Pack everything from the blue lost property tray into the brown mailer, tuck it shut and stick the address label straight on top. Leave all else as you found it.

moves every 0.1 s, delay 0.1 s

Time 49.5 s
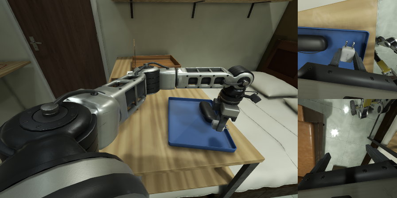C534 R599561185500600500445500584110e569506120 L573597340500600500471500404035e501545342 E557534

hold
L475496502500506500500
L450492504500511500500
L437490506500513499500
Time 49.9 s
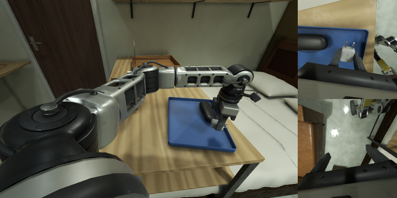C534 R599561185500600500445500584110e568506120 L569596340499600500468500405035e497545343 E557534

L437490505500513500500
L438491504500513501500
L438491504499513501500
L437491505499513501500
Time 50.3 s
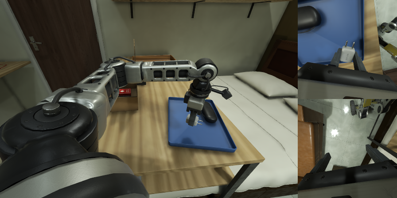C534 R599561185500600500445500584110e568506120 L543592342501600501451501413035e471542347 E557534

L437490505500514501500
L438490504500514501500
L438491505500513501500
L438492507500513501500
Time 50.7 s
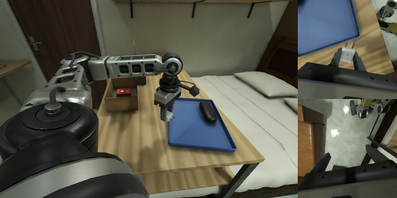C534 R599561185500600500445500584110e568506120 L517588344500600500434501425035e445537341 E557534

L439493509500513500500e446487463
L439495512499513500500e453490460
L440496515500513501500e460492460
L441498519500513501500
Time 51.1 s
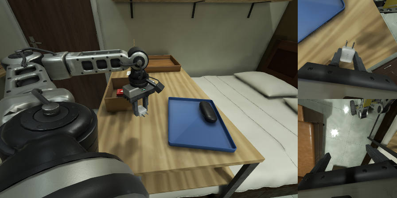C534 R599561185500600500445500584110e568506120 L491585348501600500421501438035e422532326 E557534

L444499523500513501500
L451500529500513501500
L461500537500514501500e496500494
L473500548500514501500e506504510
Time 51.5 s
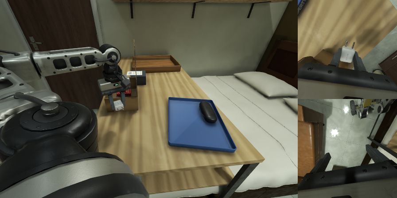C534 R599561185500600500445500584110e569506120 L468585358500600500411500454035e412529313 E557534

L482500556501513500500e517507525
L488500560501513500500
L490501560501513501500
L491504557501512501500
